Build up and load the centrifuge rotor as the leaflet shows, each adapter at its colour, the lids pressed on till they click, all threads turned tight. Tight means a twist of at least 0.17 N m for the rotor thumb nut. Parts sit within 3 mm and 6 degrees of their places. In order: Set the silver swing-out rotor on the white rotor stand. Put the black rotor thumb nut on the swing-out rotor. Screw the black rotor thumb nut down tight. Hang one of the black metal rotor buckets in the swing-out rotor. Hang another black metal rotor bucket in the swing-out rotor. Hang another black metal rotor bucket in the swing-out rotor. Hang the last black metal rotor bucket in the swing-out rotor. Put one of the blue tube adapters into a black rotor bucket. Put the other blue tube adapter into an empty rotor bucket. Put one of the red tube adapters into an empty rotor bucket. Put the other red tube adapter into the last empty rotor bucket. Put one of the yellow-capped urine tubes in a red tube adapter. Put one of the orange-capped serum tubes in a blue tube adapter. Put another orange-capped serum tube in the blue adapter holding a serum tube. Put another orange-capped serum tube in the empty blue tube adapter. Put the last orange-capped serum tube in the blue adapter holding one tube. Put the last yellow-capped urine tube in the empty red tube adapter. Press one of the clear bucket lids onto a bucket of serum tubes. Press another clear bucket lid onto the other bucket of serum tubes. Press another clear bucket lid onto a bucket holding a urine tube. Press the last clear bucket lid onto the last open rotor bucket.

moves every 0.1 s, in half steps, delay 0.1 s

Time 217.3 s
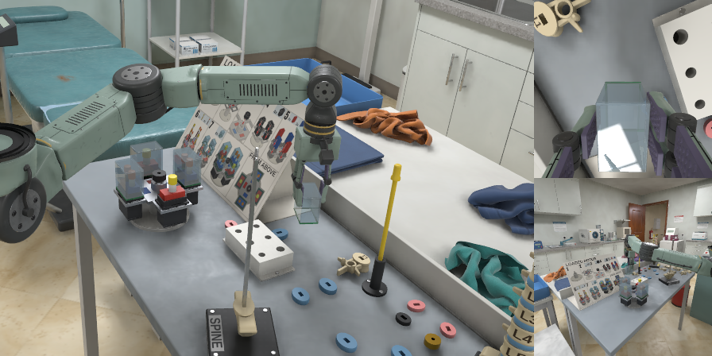C529 R543661533500600500401500486040e453612536

R418466462498540501500
R414464479498538501500
R410464491499538503500
R408462502499540503500
R409464510499540503500
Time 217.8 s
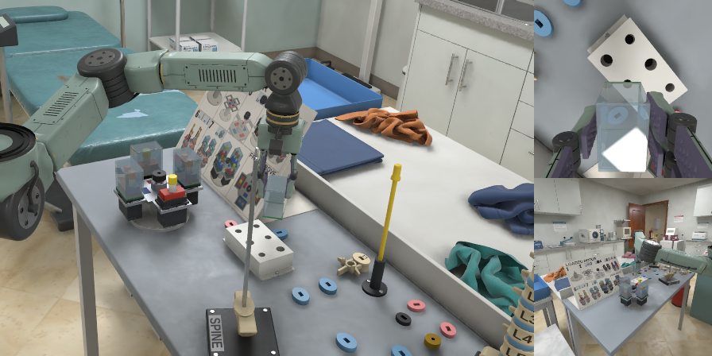C529 R522653525501600500402501519040e435608542

R412466516499538503500e412472505
R409466519499538503500e409468500
R408464524498540501500
R412466527498540501500
R414468528499538503500e414480489
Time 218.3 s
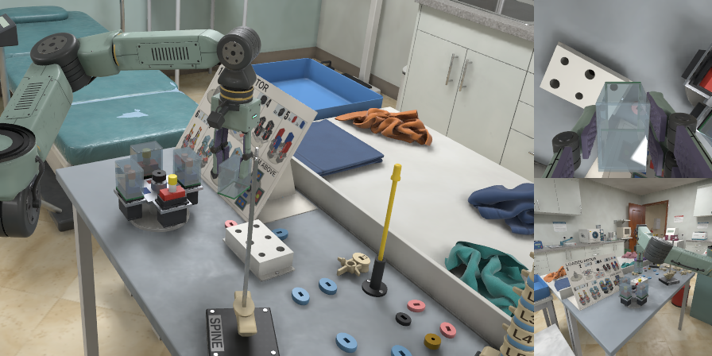C529 R499643528501600500414500552040e412603544

R414468528501538502500e413476483
R412466527500538500500e415488482
R412474529498538501500e411490477
R420496526499532503500e420496478
R431518521501526502500e434516486
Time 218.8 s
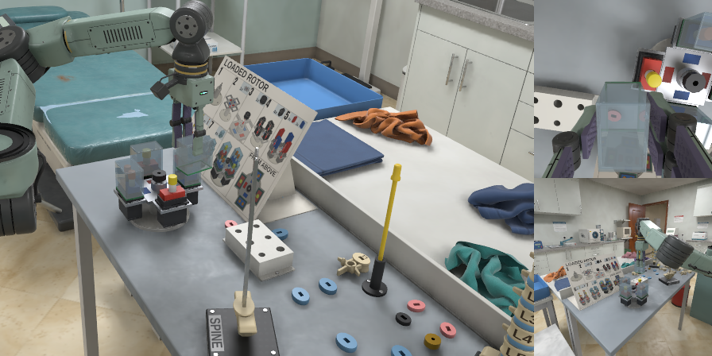C529 R477636535501600500437501577040e390600540

R458532513501516502500
R481530507
R496518501
hold
hold
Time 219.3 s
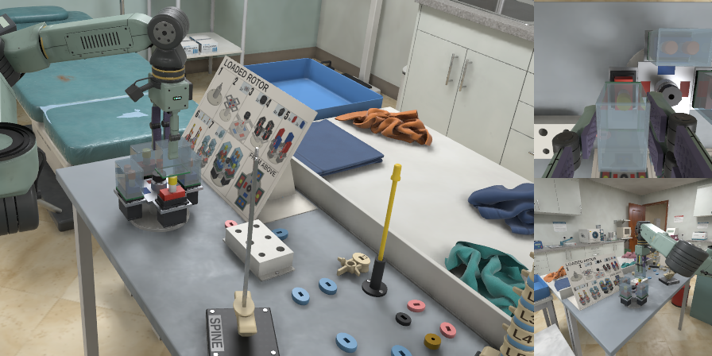C529 R467641538500600500447500585040e381604538

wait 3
R500500500
hold
hold
R499510498503498497500
R498522494509498494500
R497540493513498495500
